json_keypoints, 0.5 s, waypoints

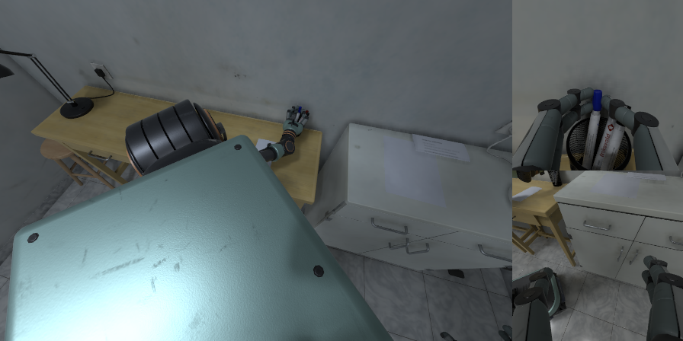R 497 -328 146, 37 70 -61, 90 -44 3, 126, tips 0 -75 146, 12 74 147, -12 74 147. L 604 550 131, 79 61 4, 61 -79 2, 9, tips 0 13 145, 12 -13 147, -12 -13 147. Camera 86 58 741, 25 44 -86, 87 -50 0
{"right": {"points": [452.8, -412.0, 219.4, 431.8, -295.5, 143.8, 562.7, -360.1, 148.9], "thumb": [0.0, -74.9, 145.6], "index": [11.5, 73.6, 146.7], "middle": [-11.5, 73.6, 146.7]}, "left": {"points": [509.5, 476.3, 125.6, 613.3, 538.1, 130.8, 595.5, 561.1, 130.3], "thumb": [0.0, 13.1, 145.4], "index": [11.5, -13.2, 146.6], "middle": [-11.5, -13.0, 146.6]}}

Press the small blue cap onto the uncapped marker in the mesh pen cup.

{"right": {"points": [452.7, -411.7, 219.0, 431.7, -295.1, 143.5, 562.6, -359.8, 148.6]}, "left": {"points": [496.3, 474.8, 125.3, 597.2, 540.4, 128.0, 585.0, 556.2, 127.9], "thumb": [0.0, 4.5, 141.7], "index": [11.5, -7.2, 144.4], "middle": [-11.5, -5.8, 143.9]}}
